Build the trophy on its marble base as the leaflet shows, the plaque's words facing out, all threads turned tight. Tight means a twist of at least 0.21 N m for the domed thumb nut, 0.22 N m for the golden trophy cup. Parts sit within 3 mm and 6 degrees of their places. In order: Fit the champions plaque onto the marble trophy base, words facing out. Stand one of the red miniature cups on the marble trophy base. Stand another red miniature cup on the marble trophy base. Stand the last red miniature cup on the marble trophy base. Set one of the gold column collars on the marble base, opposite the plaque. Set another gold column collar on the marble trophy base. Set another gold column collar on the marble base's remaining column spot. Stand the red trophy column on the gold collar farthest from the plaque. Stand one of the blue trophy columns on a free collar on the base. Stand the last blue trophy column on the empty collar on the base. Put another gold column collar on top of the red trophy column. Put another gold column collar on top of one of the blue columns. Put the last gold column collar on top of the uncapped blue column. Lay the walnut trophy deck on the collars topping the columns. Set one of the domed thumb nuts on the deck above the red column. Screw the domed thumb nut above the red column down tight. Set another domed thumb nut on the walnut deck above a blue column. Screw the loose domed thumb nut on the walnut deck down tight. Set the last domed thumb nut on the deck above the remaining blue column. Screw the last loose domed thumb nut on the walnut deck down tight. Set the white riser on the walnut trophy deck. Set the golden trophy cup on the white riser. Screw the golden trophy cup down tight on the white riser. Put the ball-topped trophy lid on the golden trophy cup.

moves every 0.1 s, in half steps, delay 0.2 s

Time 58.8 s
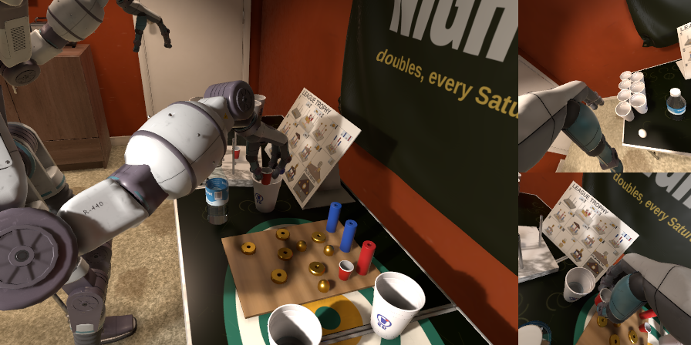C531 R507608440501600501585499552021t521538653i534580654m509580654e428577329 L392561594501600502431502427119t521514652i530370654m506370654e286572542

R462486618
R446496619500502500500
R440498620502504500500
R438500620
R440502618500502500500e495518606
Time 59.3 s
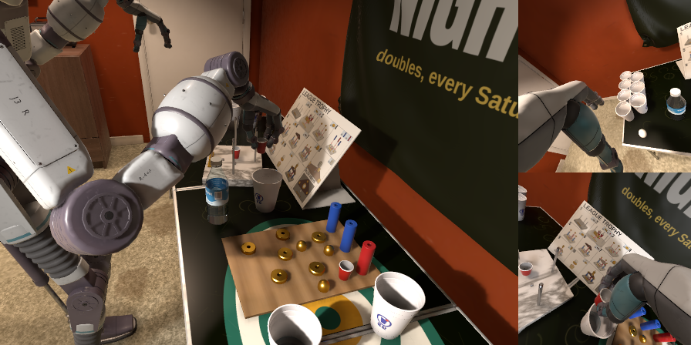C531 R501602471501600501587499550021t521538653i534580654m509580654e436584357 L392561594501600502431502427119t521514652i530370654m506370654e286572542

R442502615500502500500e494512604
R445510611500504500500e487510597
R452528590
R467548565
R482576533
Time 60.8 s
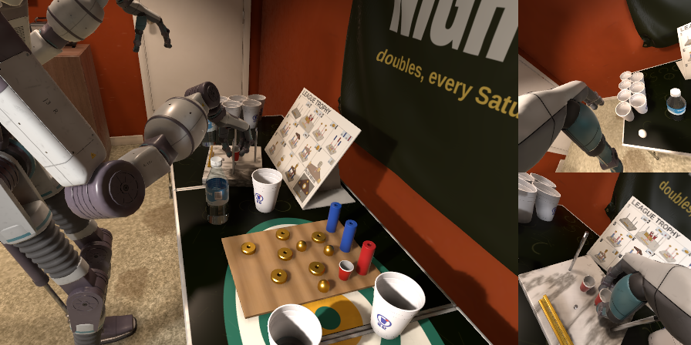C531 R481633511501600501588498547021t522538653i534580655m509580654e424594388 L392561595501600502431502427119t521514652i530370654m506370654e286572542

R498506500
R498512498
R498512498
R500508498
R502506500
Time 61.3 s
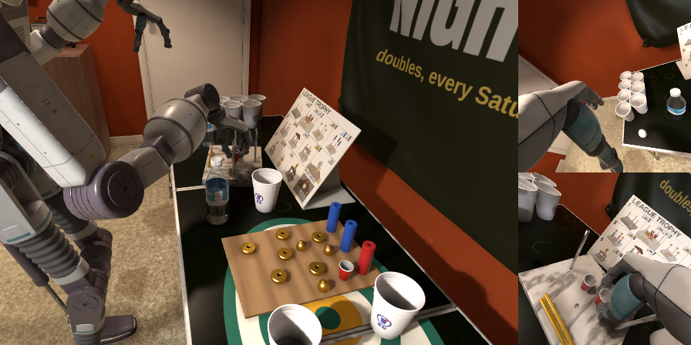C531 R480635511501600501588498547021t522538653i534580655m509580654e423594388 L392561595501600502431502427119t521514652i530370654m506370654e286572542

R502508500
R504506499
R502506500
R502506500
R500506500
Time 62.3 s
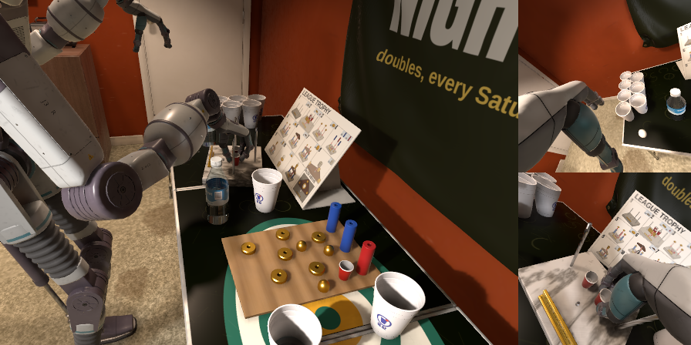C531 R481638511501600501588498547021t522538653i534580655m509580654e422594388 L392561595501600502431502427119t521514652i530370654m506370654e286572542

Rt501505499i500497499m500498499
Rt500499500i500499500m500499500
Ri500501500m500501500
Rm500501500
Rt500499500i500502500m500502500
hold
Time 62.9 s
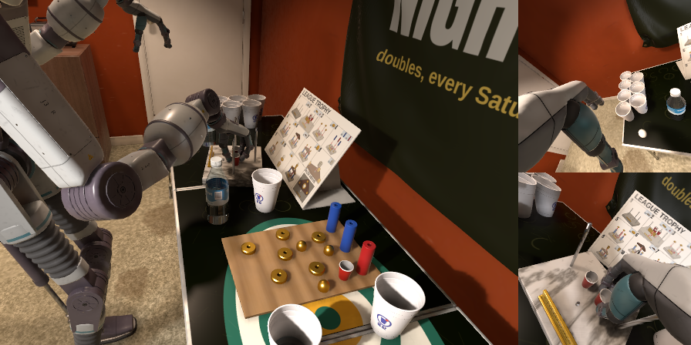C531 R481638511501600501588498547024t522536653i534580655m509580654e422594388 L392561594501600502431502427119t521514652i530370654m506370654e286572542

Rt500495500i500505500m500506500
Rt500492500i500507500m500508500
Rm500506500
Ri500503500
hold
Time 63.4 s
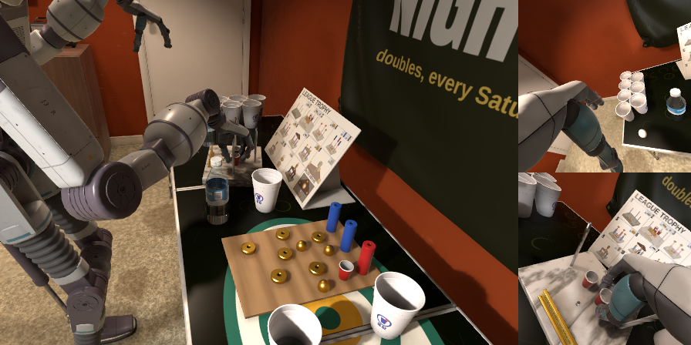C531 R481638511501600501588498547033t522532653i534586655m509586654e422595388 L392561595501600502431502427119t521514652i530370654m506370654e286572542

hold
R500494500
R500482500
R500458500e512494500
R500426500e521492503
R500398500e526488510
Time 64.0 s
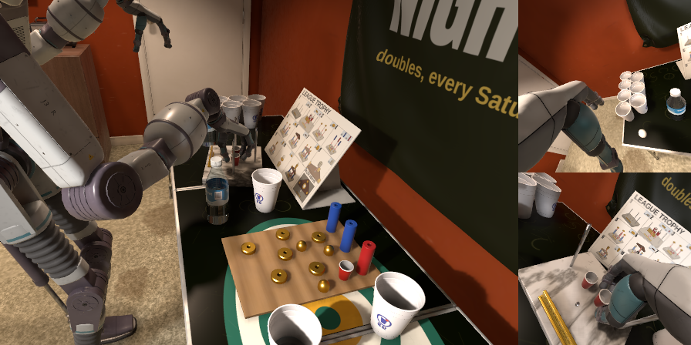C531 R481637511501600501588498547040t521528653i534589655m509589654e422594388 L392561595501600502431502427119t521514652i530370654m506370654e286572542

R498378500e531484518
R504370497e537478519
R509382489500498500500e540478512
R520412467500492500500t500497500i500503500m500503500
R534452441498484500500
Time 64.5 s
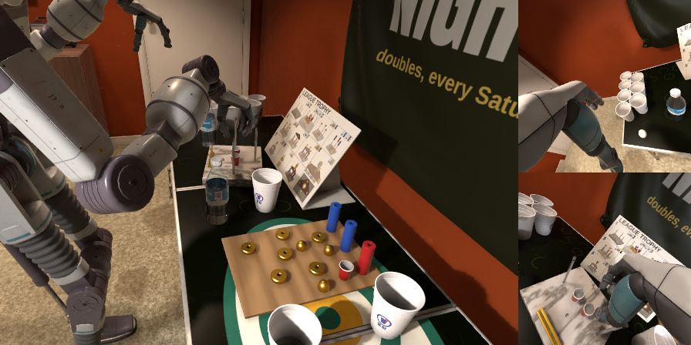C531 R481610511502600502588498547040t521528653i534589655m509589654e429591390 L392561595501600502431502427119t521514652i530370654m506370654e286572542

R553486416498478500500i500502500
R562514398500474502500
R569528387500472502500
R569532387500472502500
R569530387500472500500e519458376
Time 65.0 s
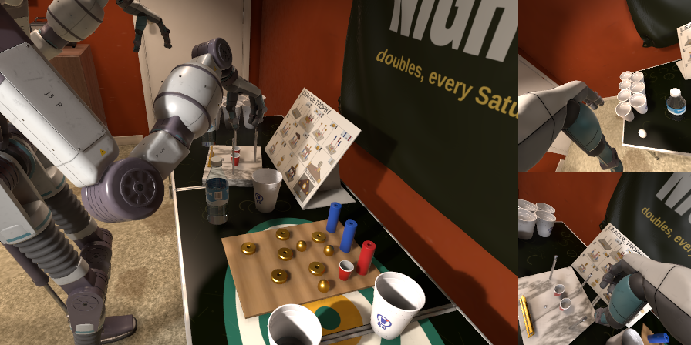C531 R491599494502600501580498560046t521525653i534591655m509591654e438586375 L392561595501600502431502428119t521514652i530370654m506370654e286572542

R569532387500472500500
R571530387500472500500
R569532387500472502500
R571532387500472502500
R571532387500472502500
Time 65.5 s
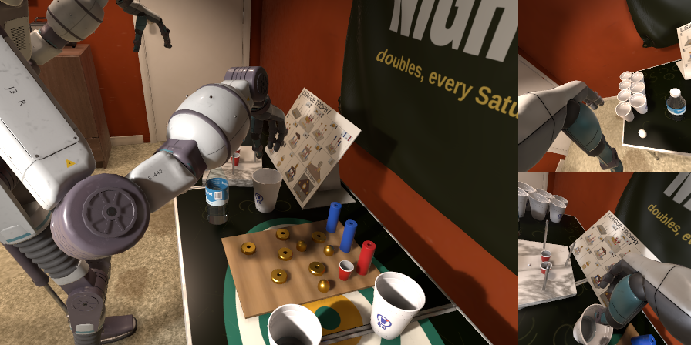C531 R509607465502600501562498578046t521525653i534591655m509591654e442576344 L392561595501600502431502428119t521514652i530370654m506370654e286572542

R569530389502472500500
R569530389502472500500
R569532389500472500500
R569530389500472500500
R567530390500472500500
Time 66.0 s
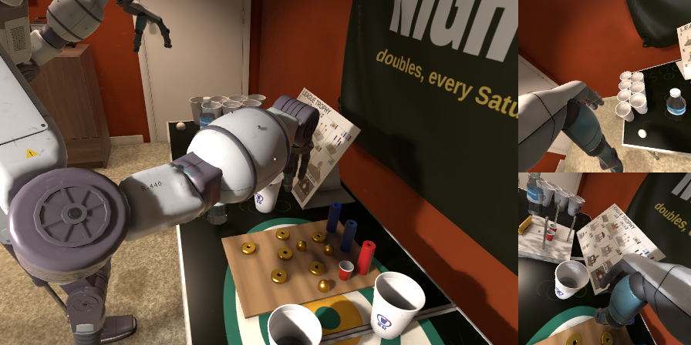C531 R527615436501600502540498592046t521525653i534591655m509592654e445562325 L392561594501600502431502428119t521514652i530370654m506370654e286572542

R567532390498472500500
R569530389498472500500
R569530391498472500500
R563534400498474500500
R551542416498478500500
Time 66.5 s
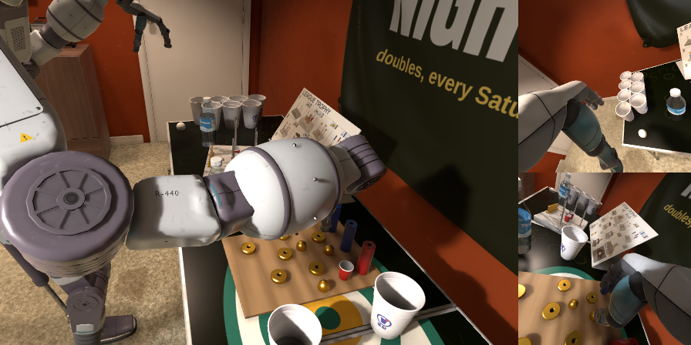C531 R545623407500600502515498599046t521525653i534591655m509592654e450556323 L392561594501600502431502427119t521514652i530370654m506370654e286572542

R536544440498484498500
R520540467498490498500
R509526489
R502514498
hold
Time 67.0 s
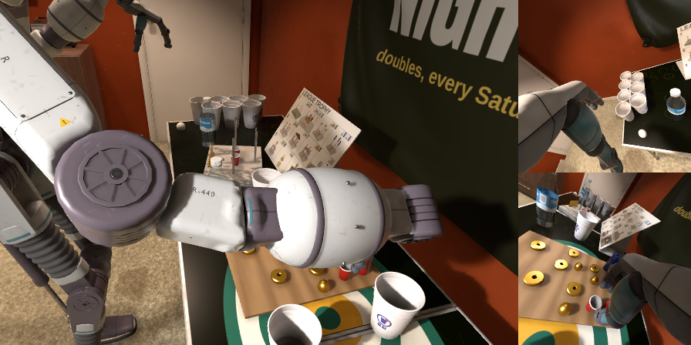C531 R557633387500600503498497600046t521525653i534591655m509592654e458554333 L392561594501600502431502427119t521514652i530370654m506370654e286572542

hold
R500500500498500500500
R496508501
R490522503
R488536502
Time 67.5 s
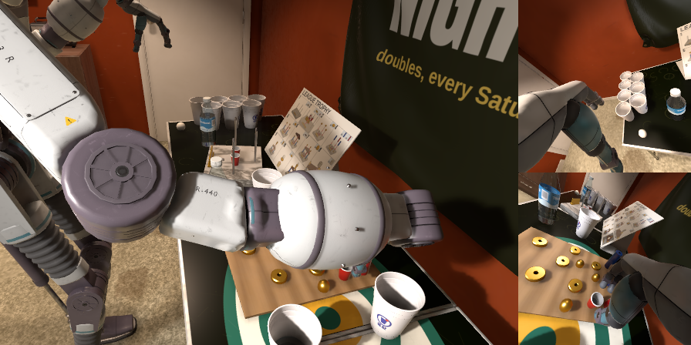C531 R557635387500600502497498600046t521525653i534591655m509592654e459554334 L392561594501600502431502427119t521514652i530370654m506370654e286572542

R492540501
R496530501
R498516502
hold
hold
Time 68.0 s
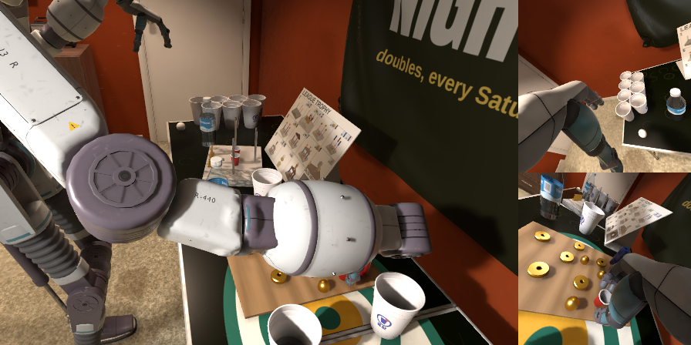C531 R555643387500600502497498600046t521525653i534591655m509592654e458557336 L392561594501600502431502427119t521514652i530370654m506370654e286572542

Rt500504500i500496500m500497500
Rt500508500i500492500m500493500
Rt500511500i500490500m500490500
Rt500511500i500489500m500489500
Rt500504500i500494500m500495500
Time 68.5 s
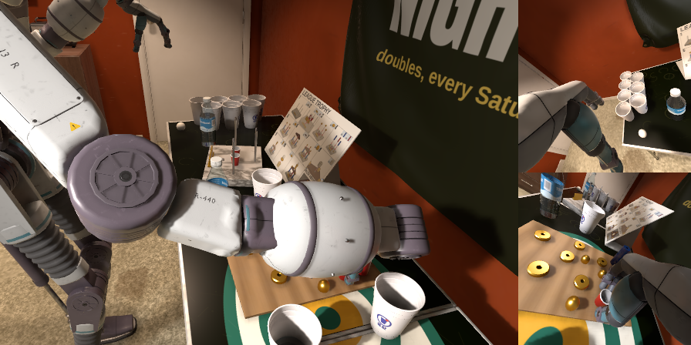C531 R555643388500600502497498600036t521530653i534586655m509587654e458557336 L392561595501600502431502427119t521514652i530370654m506370654e286572542

Rt500499500i500495500
Rt500503499i499499499
Rt501508498i499497499m499497499
Ri499498499
Rt501506499
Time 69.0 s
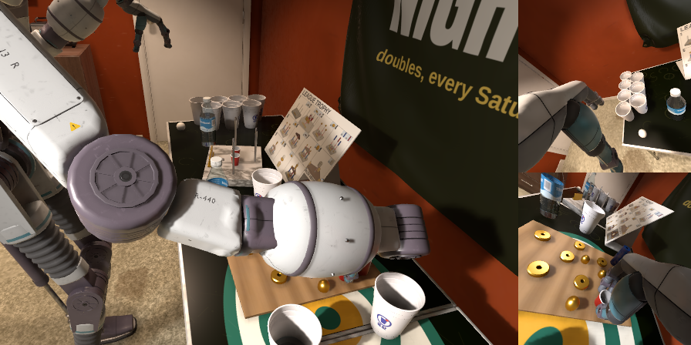C531 R555643388500600502497498600025t521534653i534578655m509581655e458557336 L392561595501600502431502427119t521514652i530370654m506370654e286572542

Rt500506499
hold
Rt500508498i500495499m500495498
hold
hold
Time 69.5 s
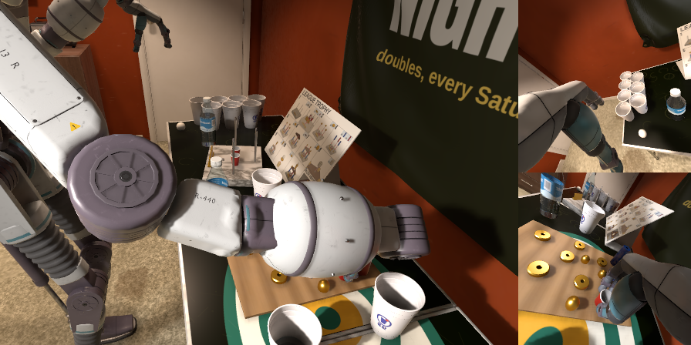C531 R555643388500600502497498600023t521536653i533579655m509581655e458557336 L392561595501600502431502427119t521514652i530370654m506370654e286572542

R500484500
R500462500
R499428506
R494408517500498500500e496472460
R486408546500496500500
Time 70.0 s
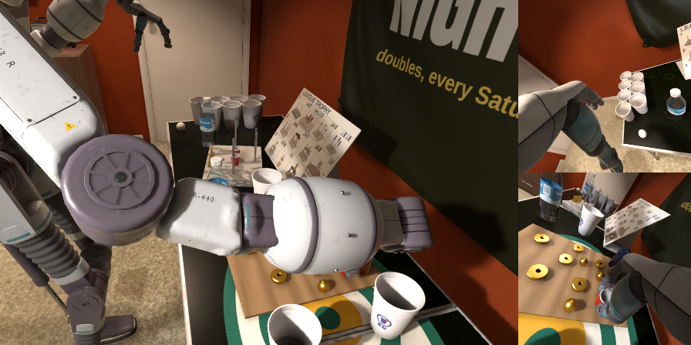C531 R556638388500600502497498600022t521536653i534578655m509580654e457556334 L392561595501600502431502427119t521514652i530370654m506370654e286572542

R476424576500494500500t502509498i499495499m500495499
R465448608500492502500t502511497i499494498
R461458625502490502500
R460464633502490502500m500495498
R458466633500490502500t501507499i499496499m500496499e520508544
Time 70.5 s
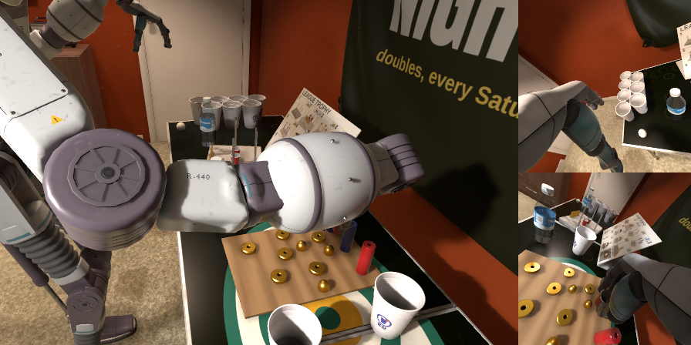C531 R550618406500600501492499600021t521537653i534578655m509580655e457552329 L392561594501600502431502427119t521514652i530370654m506370654e286572542

R458464633500490500500e523504549
R460464631502490500500e524506555
R460464633502490500500t502509498m500496498
R458468631500490502500i499495499
R451470628502490500500
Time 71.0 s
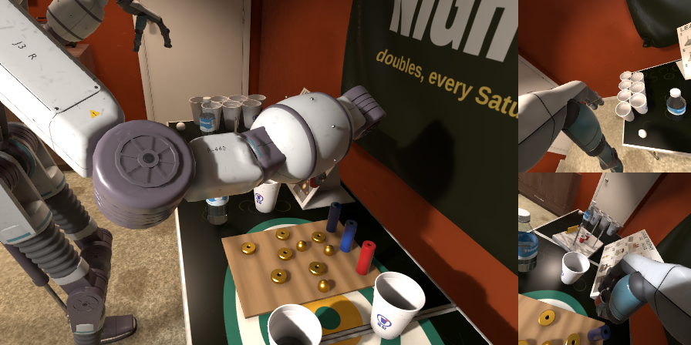C531 R539609441500600501483499599022t521536653i534578655m509579655e462555341 L392561594501600502431502427119t521514652i530370654m506370654e286572542

R440480620502490500500t501509498
R422494608502490500500
R409504598500490500500
R400512591500490500500e489524536
R396514590502490502500e487524538
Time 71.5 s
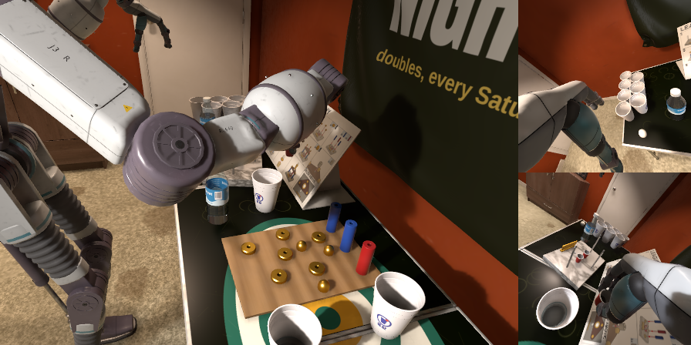C531 R523604472500600501474499597022t521536653i534578655m509579654e466558358 L392561595501600502431502427119t521514652i530370654m506370654e286572542

R396516590502490502500
R394518590502490500500t501510497i499494498
R396518590500490500500
R397514589500490500500
R399516587500490500500t501508498i499496499
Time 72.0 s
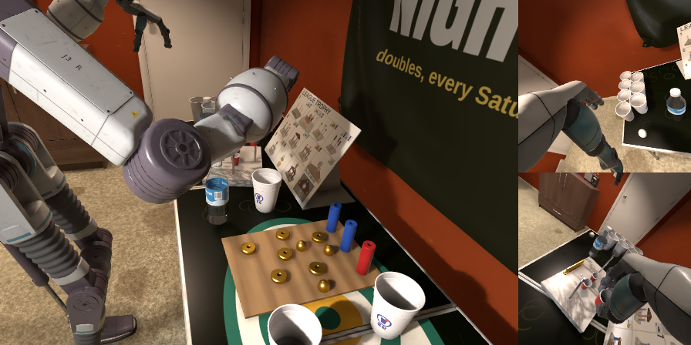C531 R495608495500600502466498594021t521536653i534578655m509579654e462565369 L392561595501600502431502427119t521514652i530370654m506370654e286572542

R404526580502490502500
R424542563502492502500
R448560544
R475576522
R493584507500500500500t501510498i499494499
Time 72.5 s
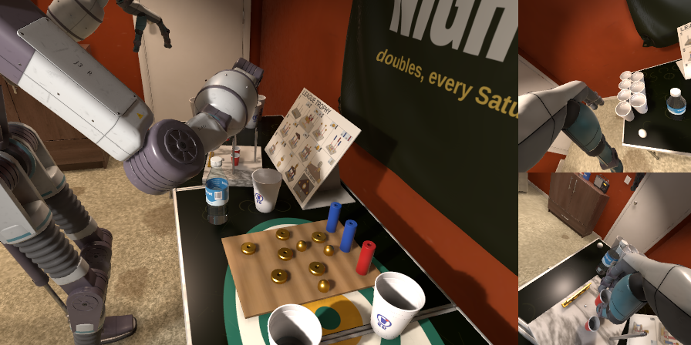C531 R472616515499600501458498591022t521536653i534578655m509579654e457572385 L392561595501600502431502427119t521514652i530370654m506370654e286572542

R500570500t502511497i499494498m500495498
R500548500
R500524498
hold
hold
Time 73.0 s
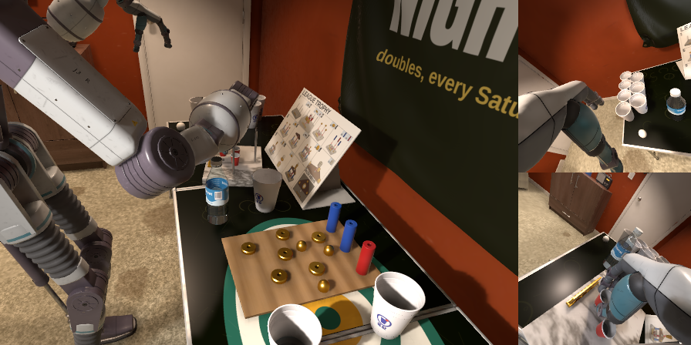C531 R469633517499600501458498591021t521536653i534578654m509579654e451577388 L392561595501600502431502427119t521514652i530370654m506370654e286572542

R502500500
hold
R502504500
R500508498
R500512498
R500510498
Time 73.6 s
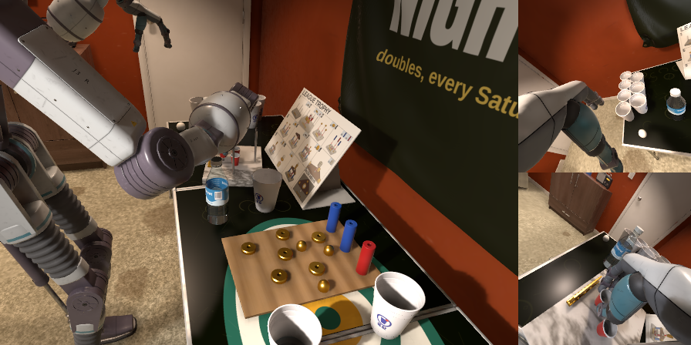C531 R470634517499600502458498591021t521537653i534578654m509579654e450577388 L392561595501600502431502427119t521514652i530370654m506370654e286572542

R500506500
R500506502
R501506504
R501506504
R500506502
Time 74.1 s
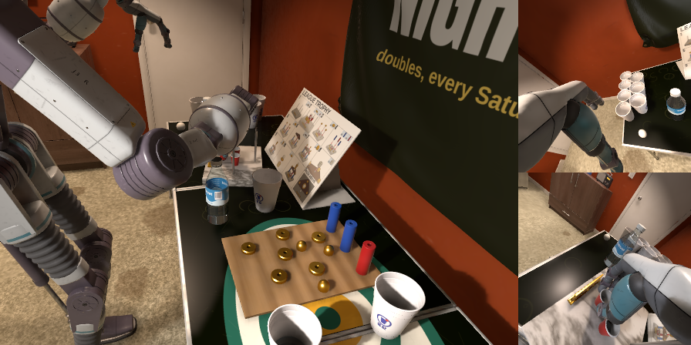C531 R470636517499600502458498591021t521537653i534578654m509579654e450577388 L392561594501600502431502427119t521514652i530370654m506370654e286572542

R500508500
R500508498t501509498m500496499
R500508498t501507499i499496499m500497499
R500506500
hold
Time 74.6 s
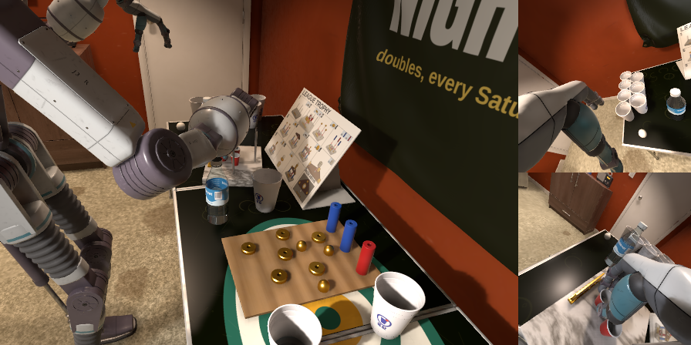C531 R470638517499600501458498591021t521536653i534578654m509579654e449578389 L392561594501600502431502427119t521514652i530370654m506370654e286572542

R500502500t501508498m500496499
Rt501509498i499495499
Rt501510498
Rt500505499i499497499m500498499
Rt500499500i500500499m500500499
Ri500501500m500501500
Rt500499500i500501500
Rt500499500i500501500m500501500
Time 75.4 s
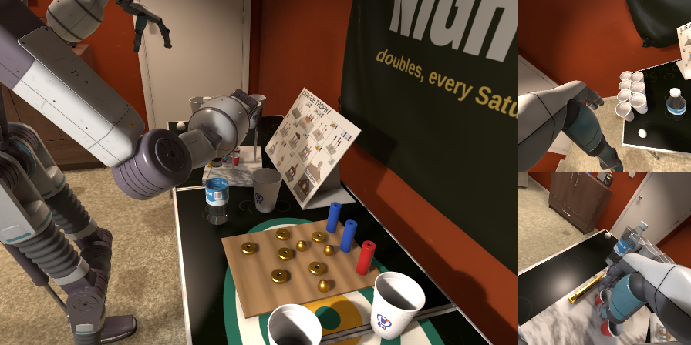C531 R470638517499600502458498591023t521536653i534578654m509580654e449578389 L392561594501600502431502427119t521514652i530370654m506370654e286572542

Rt500499500i500501500m500502500
Rt500495500i500506500m500506500
Rt500492500i500509500m500508500
Rt500494500m500506500
hold
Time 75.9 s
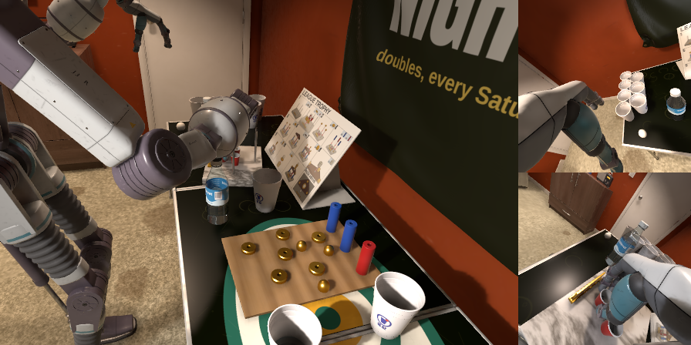C531 R470638517499600501458498591028t521533653i534581654m509583654e449578389 L392561594501600502431502427119t521514652i530370654m506370654e286572542

hold
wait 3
R500488500
R500474500
R500446500
R500424500
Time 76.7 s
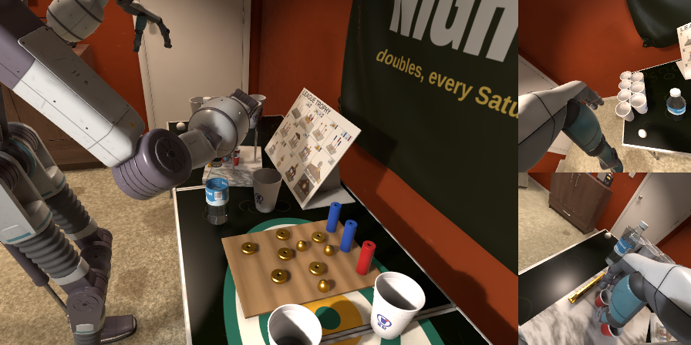C531 R469638517499600502458498591040t521527653i534589654m509589654e449578389 L392561595501600502431502427119t521514652i530370654m506370654e286572542

R502406500
R500406500
R498426500
R500448500
R500476500
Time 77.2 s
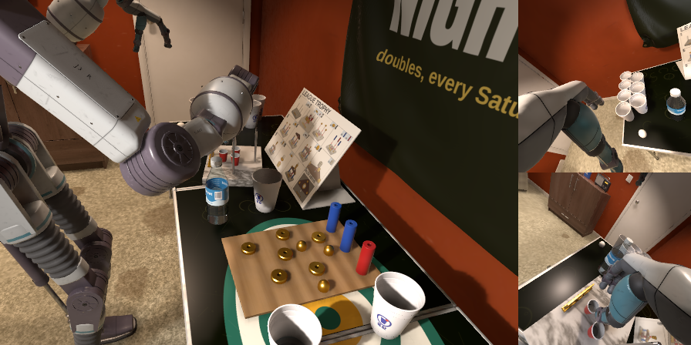C531 R470618517499600502458498591041t521527653i534589654m509589654e454574387 L392561594501600502431502428119t521514652i530370654m506370654e286572542

hold
hold
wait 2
Rt501496501i499506502m499495498
Rt500483503i495519503m498480484
Rt500469501i492530501m498468463
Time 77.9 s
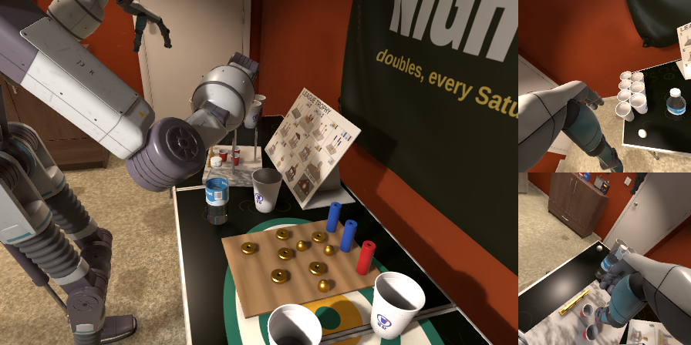C531 R470611517499600502458498591041t521527653i534589654m509589654e456572387 L392561595501600502431502427119t521514652i530370654m506370654e286572542

Rt500466498i491529498m500472451
Rt501475496i493522495m501486461
Ri495512496m501497476
Rm501500489
Rm500500494
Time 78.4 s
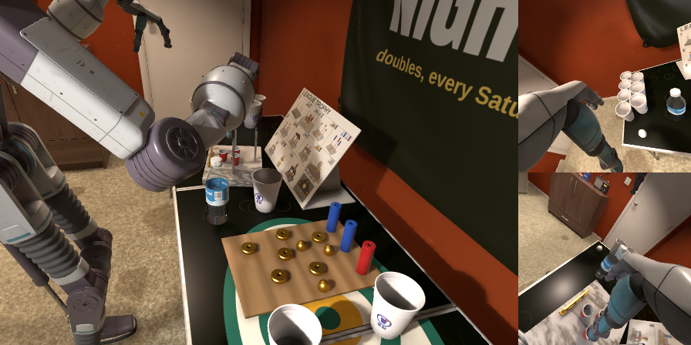C531 R470611517499600502458498591076t521492653i524624655m508554605e456572387 L392561595501600502431502427119t521514652i530370654m506370654e286572542

hold
Rm500500499
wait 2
R501490496
R503476490t500505501i500495501
R510470468498504502500t500509501i500489502
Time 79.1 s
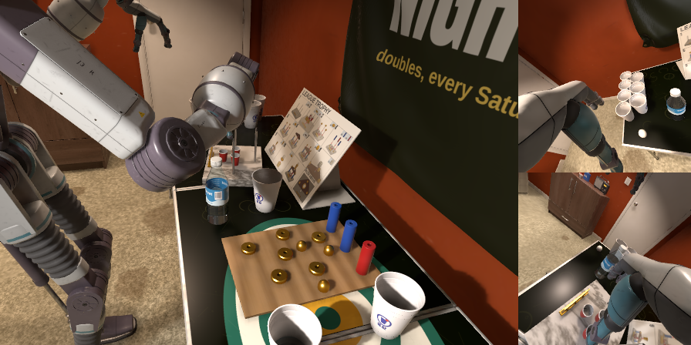C531 R470611517499600502458498591084t522487652i522629653m508554593e456572387 L392561595501600502431502427119t521514652i530370654m506370654e286572542

R516474441499508506500t500512501i500486502
R525486408497512508500t499512501i499487501
R532502384495514511500t499511500i499488500
R535514374496516513500t500511500i500489500e488494389
R534518372496516513500t500510499i500489494
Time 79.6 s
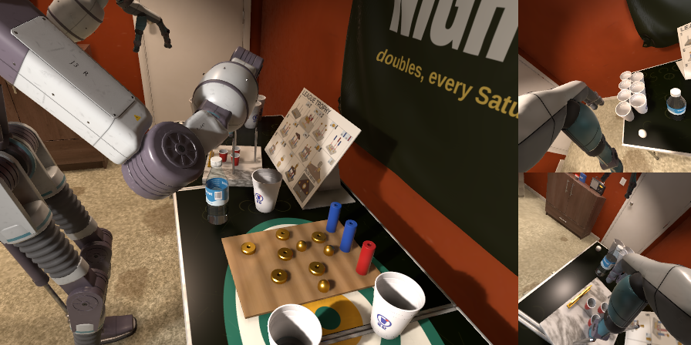C531 R473605506496600501463498593065t522499653i522615655m508554593e458571377 L392561595501600502431502428119t521514652i530370654m506370654e286572542

R537514374495516511500t501511493i502489488
R535516374496516513500t502512486i503490484
R536516372498516512500t502510483i501497492
R536518372498516512500t501505489i501497492
R536516372498516512500t500503493i500498497
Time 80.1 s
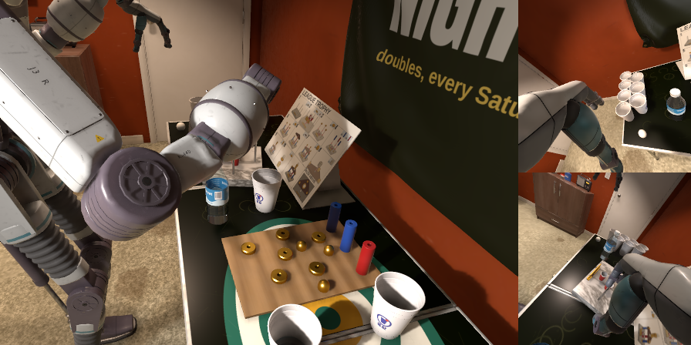C531 R482609472486599499477498597037t523517647i523596643m508554593e453568348 L392561595501600502431502428119t521514652i530370654m506370654e286572542

R534516372498516512500i501498496
R534516372498516512500t501501497
R534518372498516512500t502500499
R535518374497516510500t501500499
R533522378497516510500
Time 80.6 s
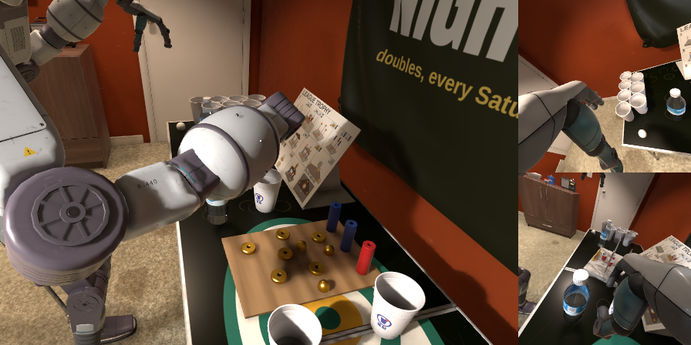C531 R490613439475597501492497600029t524524634i524593636m508554593e443562323 L392561594501600502431502428119t521514652i530370654m506370654e286572542

R528534397499514510500t499500500
R521552422499510508500
R514574454499506504500
R507592481
R502600498e496530527
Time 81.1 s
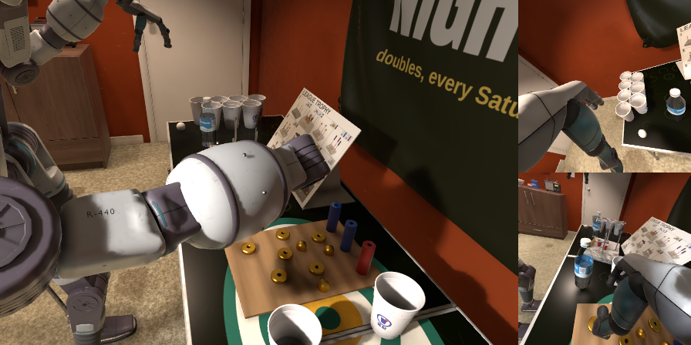C531 R498620410467594504506497600029t524524633i524593635m508554593e435556309 L392561594501600502431502428119t521514652i530370654m506370654e286572542

R500598502
R500578502
R498554500
R498528500
hold
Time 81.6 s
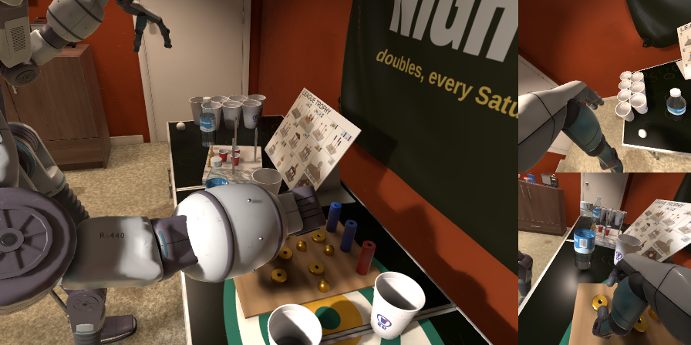C531 R499644408465594504507498600029t524524633i524593635m508554593e434564316 L392561595501600502431502427119t521514652i530370654m506370654e286572542

R500502500
hold
hold
R496506501
R490514501
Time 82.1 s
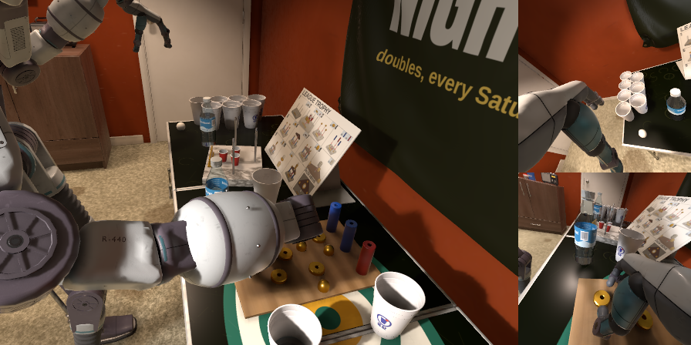C531 R499648408466594504507498600029t524524633i524593635m508554593e433565317 L392561595501600502431502427119t521514652i530370654m506370654e286572542

R488520502
R492520501
R496516501
hold
hold
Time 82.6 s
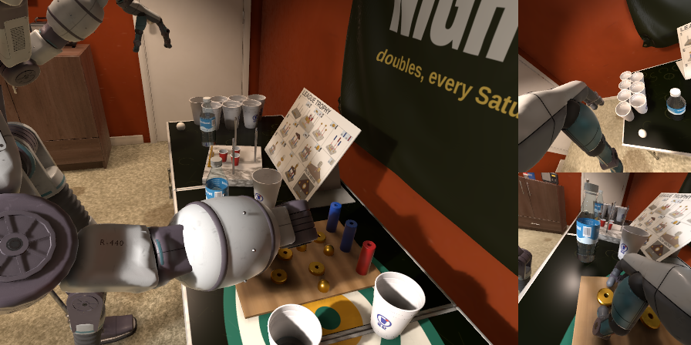C531 R497652408466594504507498600029t524524633i524593635m508554593e432567317 L392561595501600502431502427119t521514652i530370654m506370654e286572542

Rt500502500i500498500
Rt500506500i501494500
Rt500509500i501491500
Rt500502500i500499500
Rt500503499i500498499m500500497
Rt500505499i501496498m500499496
